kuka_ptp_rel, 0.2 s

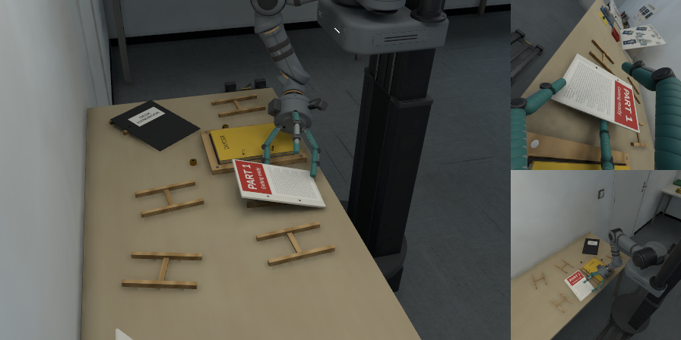R joints -89 110 94 112 74 80 -146, 341 341 50, 26 88 -39, 3 40 92, 125. Torso joints 866. Base. Camera 686 1379 814, -19 -79 -58, -97 24 0

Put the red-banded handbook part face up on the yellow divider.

PTP_REL {A1 2.61, A2 -1.16, A3 0.37, A4 -0.21, A5 -3.14, A6 1.15, A7 4.55}
